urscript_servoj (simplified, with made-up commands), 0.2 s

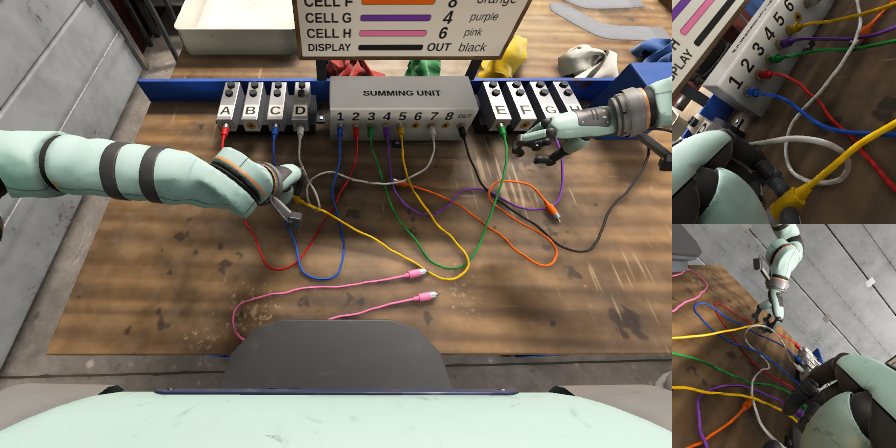R joints 38 88 -41 97 164 -73 -62, 431 -321 143, 4 29 -96, 14 94 30, 14, tips 14 21 91, 14 58 92, 5 36 62. L joints 70 53 -81 129 56 -84 105, 408 82 48, 0 0 -100, -94 35 0, 2, tips 13 -28 90, 16 -48 92, 6 -37 53. Torso joints 269. Base. Head 0 57. Camera 112 -1 526, 45 0 -89, 0 -100 0
right: servoj([0.6713, 1.5285, -0.7152, 1.6850, 2.8664, -1.2773, -1.0754])
right: rq_move(212)
right: set_thumb([0.014, 0.021, 0.091])
right: set_index([0.014, 0.058, 0.092])
right: set_middle([0.005, 0.036, 0.062])
left: servoj([1.2145, 0.9300, -1.4186, 2.2487, 0.9844, -1.4656, 1.8283])
left: rq_move(250)
left: set_thumb([0.013, -0.028, 0.090])
left: set_index([0.016, -0.048, 0.092])
left: set_middle([0.006, -0.037, 0.053])
set_torso([0.269])
set_base([0.000, 0.000, 0.0000])
set_head([0.0017, 0.9995])

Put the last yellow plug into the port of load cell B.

right: rq_move(211)
right: set_middle([0.005, 0.037, 0.061])
left: servoj([1.2136, 0.9316, -1.4187, 2.2469, 0.9832, -1.4618, 1.8247])
left: rq_move(255)
left: set_thumb([0.017, -0.049, 0.078])
left: set_index([0.020, -0.028, 0.077])
left: set_middle([0.006, -0.037, 0.054])
set_base([0.000, 0.000, -0.0002])
